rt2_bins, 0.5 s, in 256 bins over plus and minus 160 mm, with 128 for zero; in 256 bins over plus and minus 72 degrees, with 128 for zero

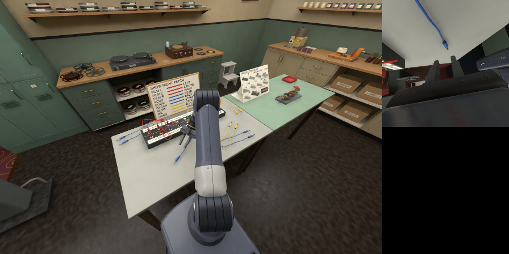R 469 -108 89, -27 70 -66, -91 -40 -5, 30. Base. Head -31 45. Camera 11 110 762, 60 -37 -71, -52 -85 0

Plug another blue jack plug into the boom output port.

0 126 128 120 128 134 127 187 128 128 128 128 128
